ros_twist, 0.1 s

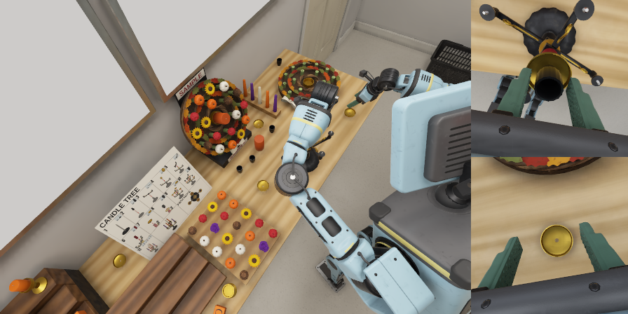R 633 -335 103, 40 14 -91, 33 -95 0, 70. L 549 32 268, 0 0 -100, 25 -97 0, 43. Base. Camera 200 515 1113, 44 -16 -88, -53 -84 -11

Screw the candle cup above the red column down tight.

right_twist: {linear: {x: 0.000, y: 0.000, z: 0.000}, angular: {x: 0.00, y: 0.00, z: 0.00}}
right_gripper: {position: 0.070}
left_twist: {linear: {x: 0.001, y: 0.000, z: -0.006}, angular: {x: 0.01, y: 0.00, z: 2.06}}
left_gripper: {position: 0.043}
cmd_vel: {linear: {x: 0.000, y: 0.000}, angular: {z: 0.00}}
